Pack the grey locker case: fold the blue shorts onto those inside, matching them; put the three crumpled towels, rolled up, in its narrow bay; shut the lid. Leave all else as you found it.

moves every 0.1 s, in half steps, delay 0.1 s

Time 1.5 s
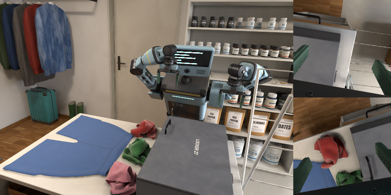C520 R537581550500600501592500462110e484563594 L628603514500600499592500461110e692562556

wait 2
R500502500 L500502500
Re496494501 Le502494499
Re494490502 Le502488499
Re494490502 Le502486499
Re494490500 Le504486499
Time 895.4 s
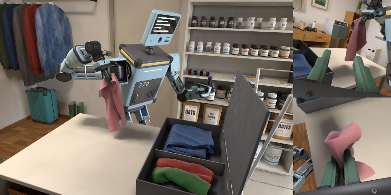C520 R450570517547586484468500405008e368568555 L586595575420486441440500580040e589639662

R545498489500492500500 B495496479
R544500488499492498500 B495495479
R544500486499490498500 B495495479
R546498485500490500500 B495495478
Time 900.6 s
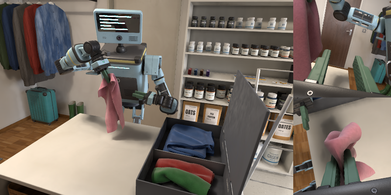C520 R450570517547587484467500405008e366559563 L481595538404486525525500597040e550639590

R529500491500494500500 B497497486
R527500491 B497497487
R523500494500496500500 B498497489
R523500494500494500500 B498498489
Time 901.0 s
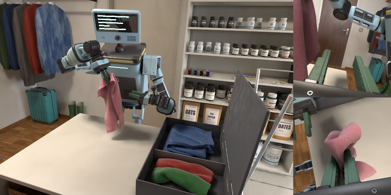C520 R450570517547587484467500406008e368558566 L476595538405486529529500596040e547639588

R521500493 B498498489
R521500493499496498500 B497498490
R519500494 B498498491
R515500495500496500500 B498498492
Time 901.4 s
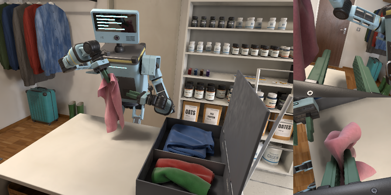C520 R450570517548586484467500405008e369558569 L472595539406486532532500595040e545639586

R515500495 B498498493
R513500496500498500500 B498498493
R514498498 B499499494
R511498496500498500500 B499499495
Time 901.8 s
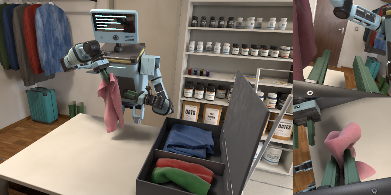C520 R450570517547587484467500406008e370557571 L469595540407486534534500594040e543639585

R509500495500498500500 B499499496
R508500498 B499499496
R506498500500498500500 B500499497
B500499498
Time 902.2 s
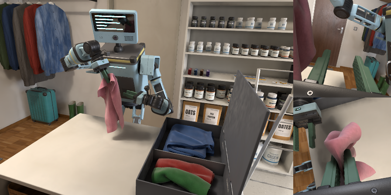C520 R450570517547587483467500406008e371556573 L467595540407486535535500594040e542639584

R502500499
R502500499 B499500499
R502500499
hold
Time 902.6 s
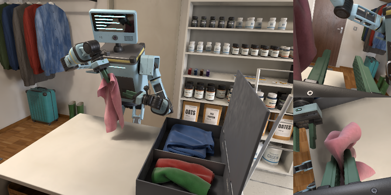C520 R450570517547587484467500406008e371556573 L467595540407486535536500593040e541639584

hold
hold
hold
hold
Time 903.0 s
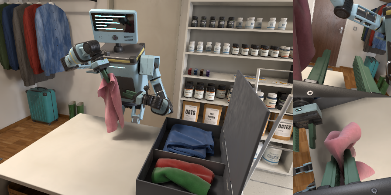C520 R450570517547587484467500406008e371556573 L467595540407486535536500593040e541639584

hold
hold
hold
hold
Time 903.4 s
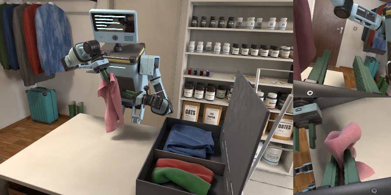C520 R450570517547587484467500406008e371556573 L467595540407486535536500593040e541639584

hold
R500496500 L500496500
R501480502498500501500e502478506 L500482500498500501500e512478498
R501458504e504452513 L501462502e520452498
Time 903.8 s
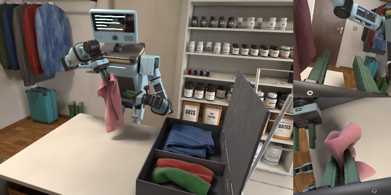C520 R450570517547587484467500406008e371556573 L467595540407486535536500593040e541639584

R502442506498500501500e506434519 L501448502498500501500e521438499
R501444504498500501500e511436522 L501444502498500501500e516438499
R501450502e514440523 L500448500e513440500
R500456500e516444524 L500456500e510442505
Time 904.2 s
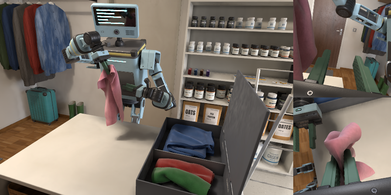C520 R450557518546587481467497406008e373543577 L467582541408486536536503593040e545627583

R499470498502500499500e519452525 L500468500502500499500e511444509
R499490496e523466526 L499486498504500499500e509450514
R498508494504500499500e515488514 L501504496e508472512
R498512494 L499510496504500499500
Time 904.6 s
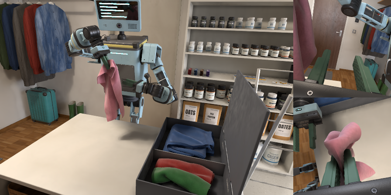C520 R450551518547587482467498405008e377533582 L467576541408486536536501593040e547615584

hold
hold
hold
R485490511501500504500 L504506501499498503505
